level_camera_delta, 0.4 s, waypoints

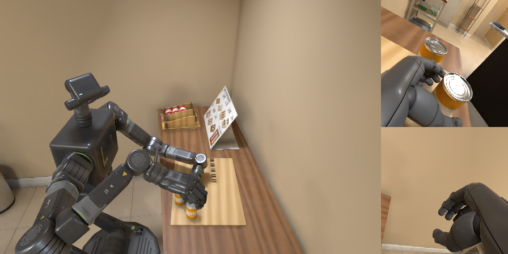R 23 647 545, 41 91 -9, 89 -42 -20, 24, tips 16 27 124, 21 67 125, 4 66 125, -13 67 121, -28 69 109. L -39 1004 874, -79 40 -46, -50 0 87, 74, tips 15 -2 124, 21 -91 125, 4 -91 125, -12 -92 122, -28 -93 108. Base. Camera 1843, 1 56 83, 100 -1 0

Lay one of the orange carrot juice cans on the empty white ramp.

R500500501500500500501t500500500m500500500r500500500l500499500 L496506498500500500499t500498500i500502500m500501500r500501500l500501501 B500500500
